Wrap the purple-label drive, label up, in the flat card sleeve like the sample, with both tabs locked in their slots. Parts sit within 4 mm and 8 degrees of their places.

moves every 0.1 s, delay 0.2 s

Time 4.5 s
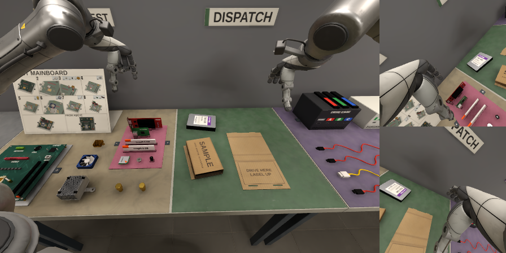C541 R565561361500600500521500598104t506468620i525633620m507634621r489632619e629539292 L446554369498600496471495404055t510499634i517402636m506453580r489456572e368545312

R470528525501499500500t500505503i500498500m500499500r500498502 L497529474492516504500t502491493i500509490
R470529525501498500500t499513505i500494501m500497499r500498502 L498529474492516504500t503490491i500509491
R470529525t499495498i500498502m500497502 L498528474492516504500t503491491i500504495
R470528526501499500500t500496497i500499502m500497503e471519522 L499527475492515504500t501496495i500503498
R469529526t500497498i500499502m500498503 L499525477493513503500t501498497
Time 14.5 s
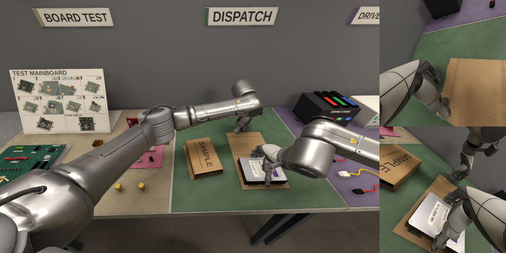C541 R564622333501600499497501600098t509490633i525603635m507604635r489605631e643567269 L559625385480596479434471430027t515480622i517419623m506453580r489457572e472575340

Rt502541504r500495500 L499501500
Rt502541504
Rt502541504
Rt502541504r500494501
Rt502541504 L499500498
Rt502541504 L499499496
Rt502541504r500495500 L499499494
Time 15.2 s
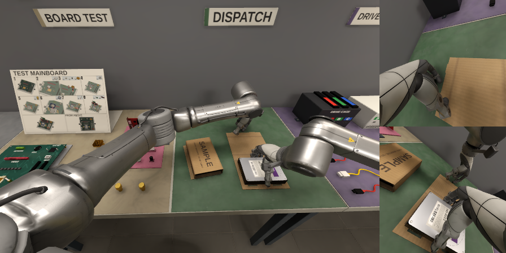C541 R564622334501600499497501600098t509489633i525603635m506603635r489604631e643567269 L559626386480596480434472430027t515480622i517420623m506453580r489457572e472576340

Rt502541504 L499499493
Rt502541504 L499498494
Rt502541504r500494501 L499496495
Rt502541504 L500494496499501500500i500502500
Rt502541504 L500489497i501504500
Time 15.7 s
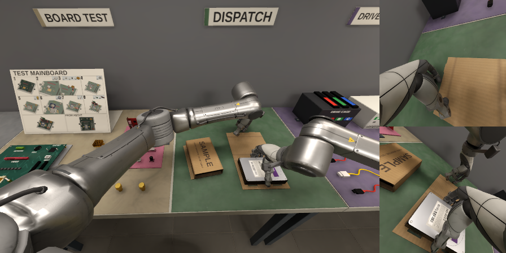C541 R564622334501600499497501600098t509489633i525603635m506603635r489604631e643567269 L559625384480596480435472430029t515480622i516417624m506453580r489457572e471576340

Rt502541504r500495500 L500485496i501505499
Rt502541504 L500480495i501507499e500488503
Rt502541504 L500476493i501508499
Rt502541504i499477501r500494501 L500475490i501509498
Rt502541504 L500474487
